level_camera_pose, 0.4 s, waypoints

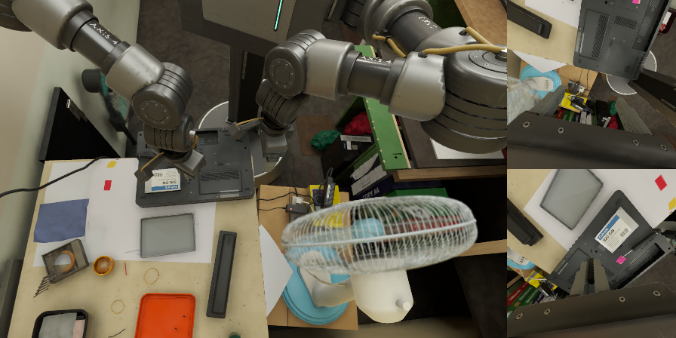R -109 655 251, 0 100 0, -86 0 51, 10. L 90 602 297, -1 100 0, -11 0 99, 92. Base. Camera 1529, 9 92 37, 99 -10 0
R473664313500600500414500551010 L523650324499600500489500599092 B500500500

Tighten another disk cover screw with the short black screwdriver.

R472664315500600500400500495000 L523651324499600500489500599092
